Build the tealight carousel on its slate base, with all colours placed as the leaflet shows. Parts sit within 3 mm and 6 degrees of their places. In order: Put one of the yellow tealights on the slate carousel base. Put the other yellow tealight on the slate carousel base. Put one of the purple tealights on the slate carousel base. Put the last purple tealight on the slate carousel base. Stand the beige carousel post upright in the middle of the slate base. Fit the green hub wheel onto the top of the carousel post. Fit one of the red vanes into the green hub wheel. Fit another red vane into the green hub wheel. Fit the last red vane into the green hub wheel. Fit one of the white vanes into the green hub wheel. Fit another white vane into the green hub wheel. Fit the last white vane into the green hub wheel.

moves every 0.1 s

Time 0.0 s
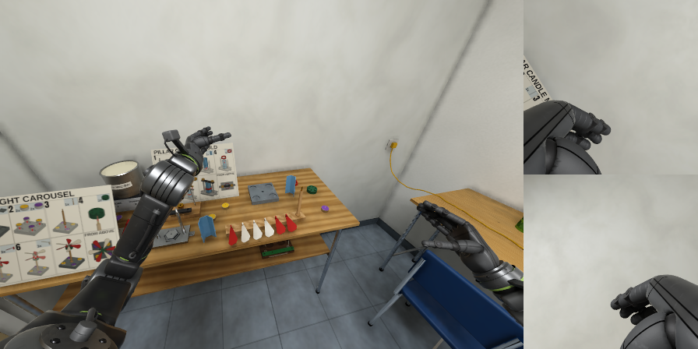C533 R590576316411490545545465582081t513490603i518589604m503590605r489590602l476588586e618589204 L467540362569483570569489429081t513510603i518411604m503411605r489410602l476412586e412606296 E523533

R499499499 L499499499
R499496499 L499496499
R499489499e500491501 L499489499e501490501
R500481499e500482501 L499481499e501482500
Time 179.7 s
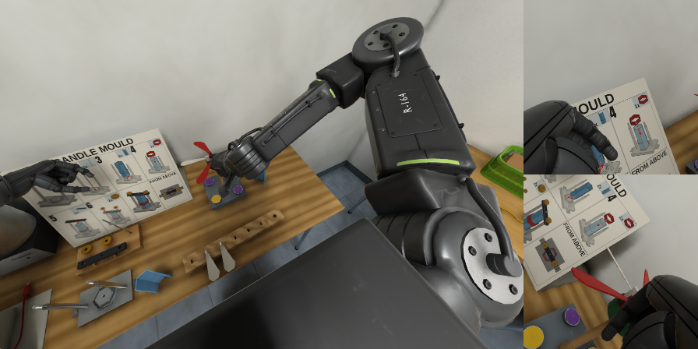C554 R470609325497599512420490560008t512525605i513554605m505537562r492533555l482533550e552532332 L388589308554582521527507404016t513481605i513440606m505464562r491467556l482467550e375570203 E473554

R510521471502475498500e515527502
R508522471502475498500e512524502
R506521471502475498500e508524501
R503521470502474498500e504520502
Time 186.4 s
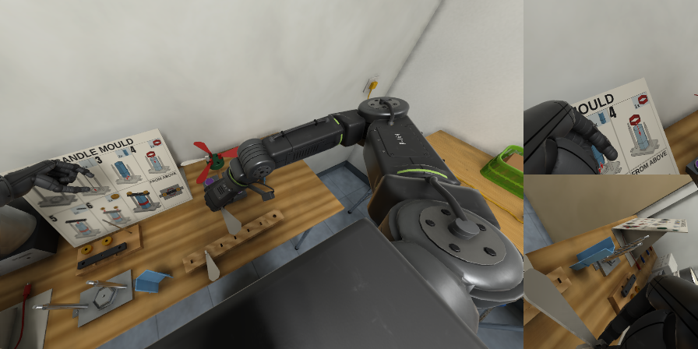C554 R469611306481596522419498441000t513533605i514546606m505537555r492535549l482534544e564561330 L388589308554582521527507404016t513481605i513440606m505464562r491467556l482467550e375571203 E473554

R497462562504493505500
R491468564505493505500
R488473566505493505500e494489503
R487478564504494504500
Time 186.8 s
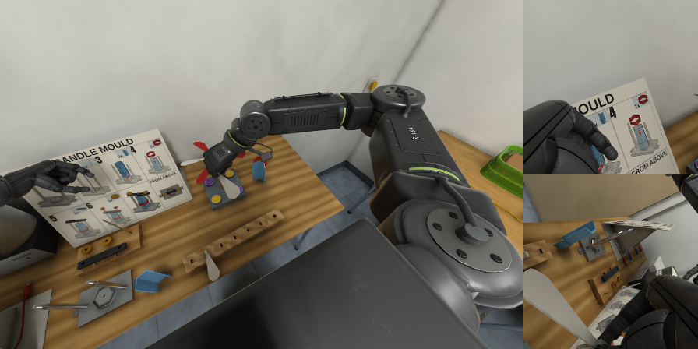C554 R465601327475593525424497435000t512533605i514546606m505537555r492535549l482534544e567555330 L388589308553582521527507404016t513481605i513440606m505464562r491467556l482467550e375571203 E473554

R487483560504495504500
R490490548
R493497532
R497500517
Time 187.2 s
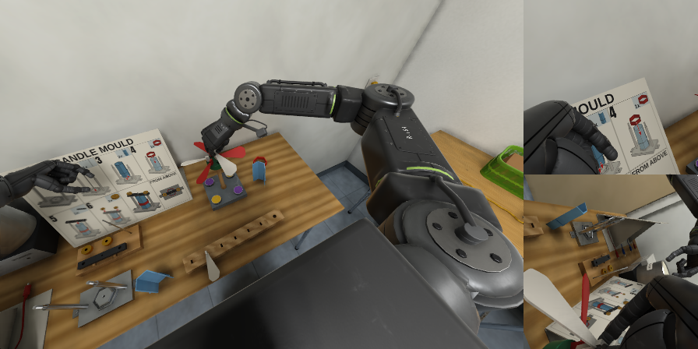C554 R462598342471592526427496432000t512533605i514546606m505537555r492535549l482534544e562555332 L388589308553582521527507404016t513481605i513440606m505464562r491467556l482467550e375571203 E473554

hold
hold
R501500499
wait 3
R500503499501500499500
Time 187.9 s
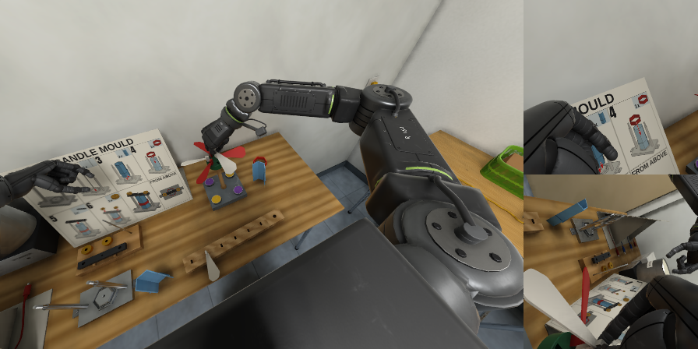C554 R462598343471592527427497432000t512533605i514546606m505537555r492535549l482534544e561556332 L388589308553582521527507404016t513481605i513440606m505464562r491467556l482467550e375571203 E473554

R500506499
R500509499502500498500
R500511498501500497500
R501510498
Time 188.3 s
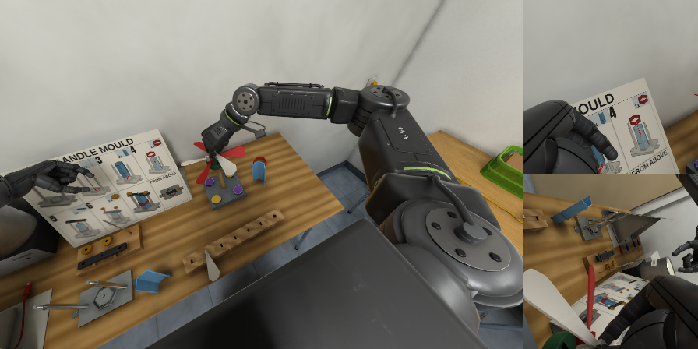C554 R461600343473592528427499432000t512533605i514546606m505537555r492535549l482534544e560556332 L388589308553582521527507404016t513481605i513440606m505464562r491467556l482467550e375571203 E473554

R501507499
R501505499
R501504499
R501504498
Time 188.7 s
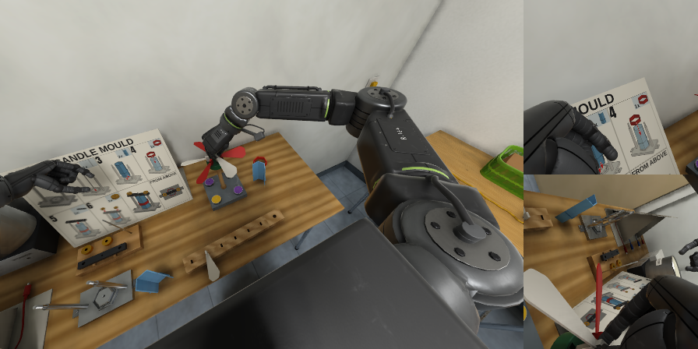C554 R461603343474592528427500432000t512533605i514546606m505537555r492535549l482534544e560557332 L388589308553582521527507404016t513481605i513440606m505464562r491467556l482467550e375571203 E473554

R501503497
R501502497
R502502497
R502502497
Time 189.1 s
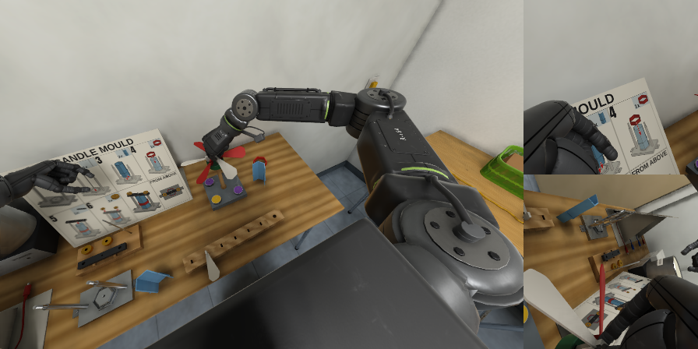C554 R461604343474592528427500432000t512533605i514546606m505537555r492535549l482534544e560557332 L388589308553582521527507404016t513481605i513440606m505464562r491467556l482467550e375571203 E473554

R502502498500500499500
R500501501496500495500e489496503
R497500503491500490500
R495500505487500487500
